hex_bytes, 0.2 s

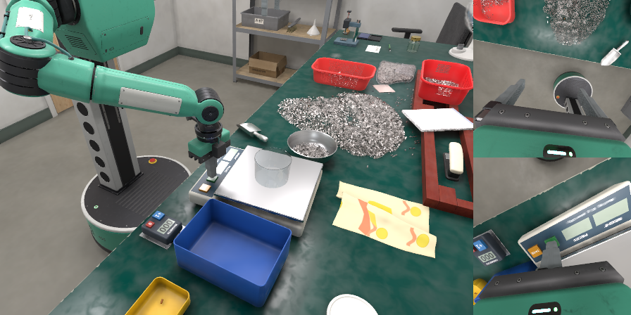R -70 571 680, 1 100 0, 67 0 74, 0. L 134 290 1336, 0 100 0, -48 0 -88, 110. Camera 648, 0 61 80, 100 0 0

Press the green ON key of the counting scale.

8097F6824800800800FFF800800800800800800000
